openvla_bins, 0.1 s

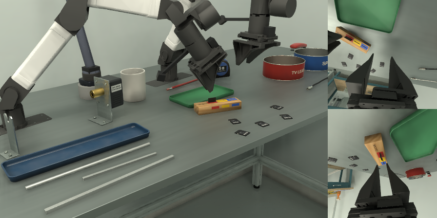R 128 -63 1070, 58 69 44, -28 -34 90, 22. L 244 -149 1130, -2 94 35, 79 -20 58, 45. Camera 1256, -4 -93 -36

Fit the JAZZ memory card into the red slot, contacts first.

122 122 125 128 128 128 75 128 128 128 128 128 128 153
